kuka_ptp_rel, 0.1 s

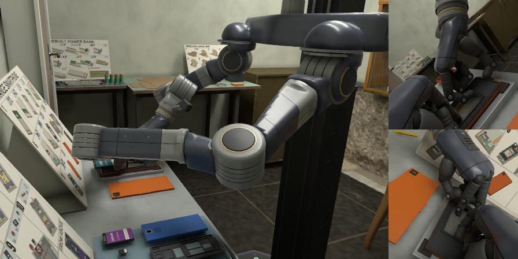R joints 40 59 -93 121 27 -87 77, 418 -59 12, 0 14 -99, 100 1 0, 18, tips 17 23 106, 17 69 107, 6 43 69, -10 40 62, -21 40 56. L joints 15 67 -75 50 127 -81 -90, 489 -45 22, -18 -40 -90, 38 81 -44, 0, tips 21 -44 81, 17 -49 125, 6 -44 75, -10 -40 66, -22 -39 60. Torso joints 468. Base. Camera 611 757 380, -36 -88 -30, -93 36 3

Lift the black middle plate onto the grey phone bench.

R: PTP_REL {A1 -0.23, A2 0.09, A3 0.29, A4 0.13, A5 0.17, A6 -0.34, A7 0.06}
R: GRIP(3.5)
